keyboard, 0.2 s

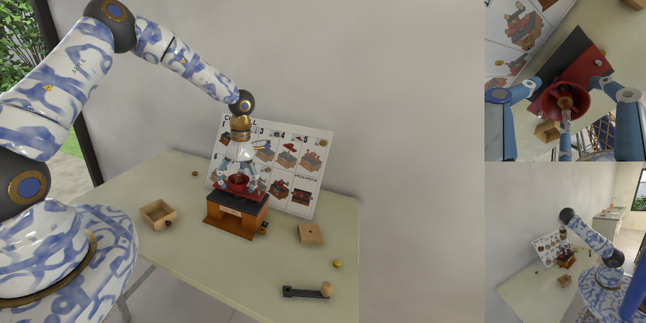R 1 392 594, 0 100 -5, -20 -5 -98, 83, tips 0 -50 147, 43 25 147, -43 25 146. Base. Camera 530, 2 47 88, 100 -3 0

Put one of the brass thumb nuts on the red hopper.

> a1 r26 x1
